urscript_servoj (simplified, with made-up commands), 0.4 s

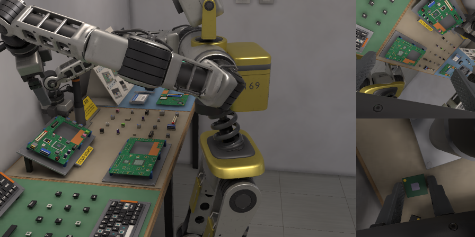R joints 82 38 -108 52 -87 72 -51, 547 -371 863, -5 -12 -99, -92 39 0, 35. L joints 126 43 -109 74 -36 90 -139, 474 180 1243, -9 -54 -83, 16 -83 53, 110. Torso joints 465. Base. Camera 263 1163 1569, -10 -91 -41, -99 12 -2
right: servoj([1.4270, 0.6630, -1.8922, 0.9142, -1.5127, 1.2566, -0.8924])
right: rq_move(175)
left: servoj([2.1922, 0.7569, -1.9089, 1.2960, -0.6256, 1.5744, -2.4332])
left: rq_move(0)
set_torso([0.465])
set_base([0.000, 0.000, 0.0000])

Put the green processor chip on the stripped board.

right: servoj([1.4343, 0.6682, -1.8922, 0.9247, -1.5138, 1.2619, -0.8881])
right: rq_move(189)
set_base([0.000, 0.000, -0.0001])
